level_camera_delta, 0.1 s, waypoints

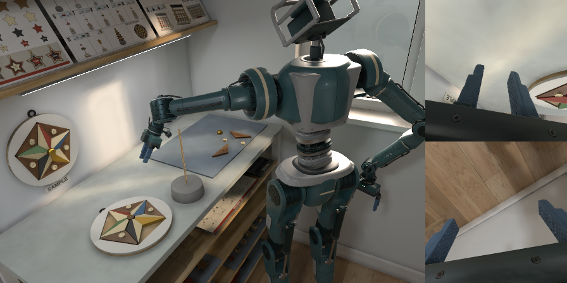R 642 1065 1234, -2 100 0, -61 -1 80, 110. L -367 746 1248, -46 84 -27, 51 0 -86, 34. Base. Camera 1700, -4 48 88, 100 8 0

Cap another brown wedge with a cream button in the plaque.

R500501500500500500500 L542501584500556500500 B500500500
